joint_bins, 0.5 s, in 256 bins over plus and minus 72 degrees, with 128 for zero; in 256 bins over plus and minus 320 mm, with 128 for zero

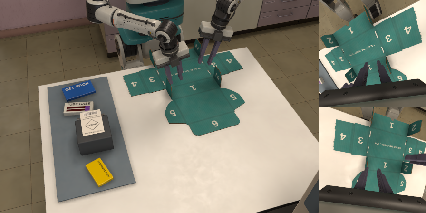R joints 101 20 -97 62 113 -88 42, 553 -92 100, -10 20 -97, 1 98 20, 32. L joints 101 32 -94 94 105 -77 45, 488 69 96, 3 -26 -96, 28 93 -24, 32. Torso joints 313. Base. Camera 1501 -499 1030, -64 23 -73, 34 94 0

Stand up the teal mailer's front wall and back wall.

120 104 120 86 123 111 110 58 135 125 122 167 108 130 119 76 128 128 128 128
